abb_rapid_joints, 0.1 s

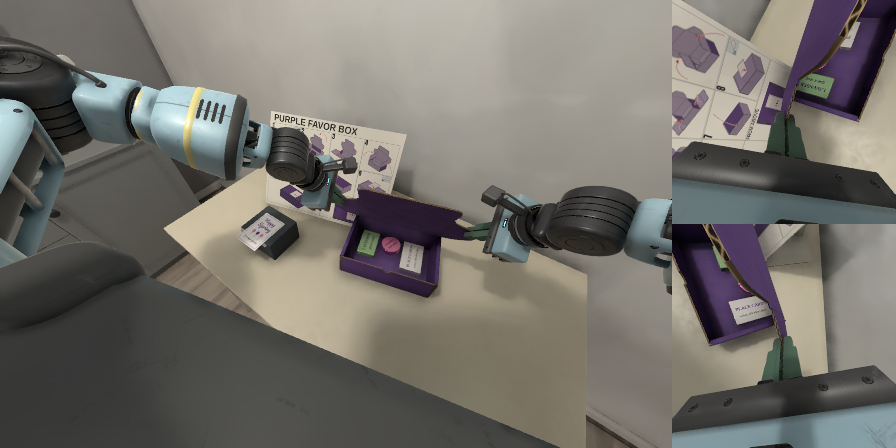R joints 131 43 -123 111 70 -39 -9, 556 -154 178, 47 31 -83, 88 -10 46, 2. L joints 131 43 -123 112 70 -40 -9, 555 158 178, 47 -31 -83, -88 -11 -46, 2. Torso joints 444. Base. Head 20 50. Camera 165 26 573, 60 22 -77, 34 -94 0
T_ROB_R: MoveAbsJ [131.0,42.7,-123.1,111.3,70.3,-38.9,-8.9], vmax, fine, tool0;
T_ROB_R: g_MoveTo 1.8;
T_ROB_L: MoveAbsJ [130.7,43.4,-122.6,111.6,70.1,-39.7,-9.0], vmax, fine, tool0;
T_ROB_L: g_MoveTo 1.8;
Set_torso [444.3];
Set_base [0.0,0.0,0.0];
Set_head [20.1,49.9];

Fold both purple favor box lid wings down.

T_ROB_R: MoveAbsJ [130.8,41.9,-121.0,109.1,78.7,-42.1,-4.3], vmax, fine, tool0;
T_ROB_R: g_MoveTo 0.0;
T_ROB_L: MoveAbsJ [130.5,42.4,-120.5,109.2,78.9,-43.1,-4.1], vmax, fine, tool0;
T_ROB_L: g_MoveTo 0.1;
